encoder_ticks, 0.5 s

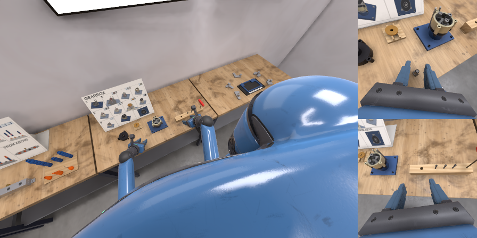R joints 24 -18 120 22 -68 145, 443 -290 136, 63 11 -77, 17 -99 0, 60. L joints -13 -11 97 23 -47 146, 479 58 54, 55 -42 -72, -60 -80 1, 36. Torso joints 831. Base. Camera 90 -31 881, 45 -24 -86, -47 -88 0
2320,1844,3411,2302,1270,3693,60,1901,1924,3154,2310,1510,3712,36,831,0,0,2048

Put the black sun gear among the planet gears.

2320,1844,3410,2302,1271,3693,60,1897,1922,3156,2302,1513,3718,0,831,0,0,2048
